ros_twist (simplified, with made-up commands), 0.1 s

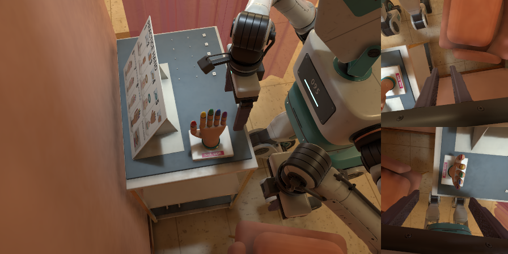R 413 45 1107, 0 0 -100, -8 -100 0, 110. L 370 283 1020, -1 1 -100, 6 100 1, 25. Base. Camera 594 403 1742, -8 -45 -89, -98 20 -1

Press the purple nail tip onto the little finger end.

finished: true
